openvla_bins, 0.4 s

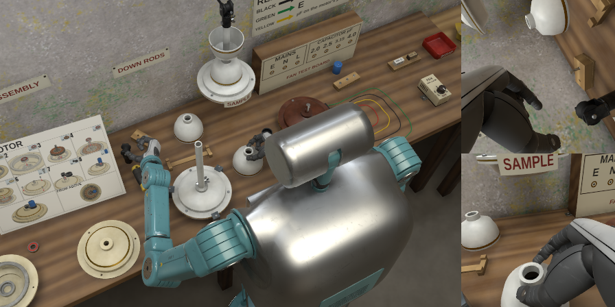R 66 -8 1805, -71 35 61, 4 -84 54, 22, tips 16 21 125, 16 72 126, 6 43 74. L -315 -21 1730, -79 -16 59, -50 72 -47, 27, tips 15 -18 125, 15 -76 125, 7 -43 74. Base. Camera 2452, 1 -53 -84

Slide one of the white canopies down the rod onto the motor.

128 128 128 128 128 128 4 128 137 126 128 119 126 128 128 126 128 128 128 128 128 128 71 128 128 128 128 128 128 128 128 128 128 128 128
